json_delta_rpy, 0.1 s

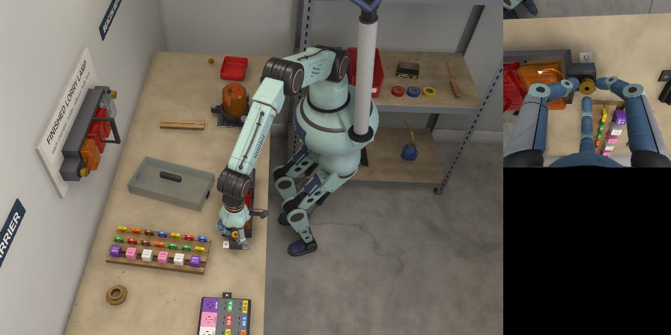R 414 481 74, 1 0 -100, 73 68 0, 30, tips 0 -23 147, 20 12 146, -20 11 146. Base. Camera 539 1276 1323, -14 -64 -76, -98 22 0

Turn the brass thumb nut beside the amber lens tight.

{"arm": {"position": {"x": -0.1, "y": 0.3, "z": -0.4}, "rotation": {"roll": 0.0, "pitch": 0.0, "yaw": 2.3}}}
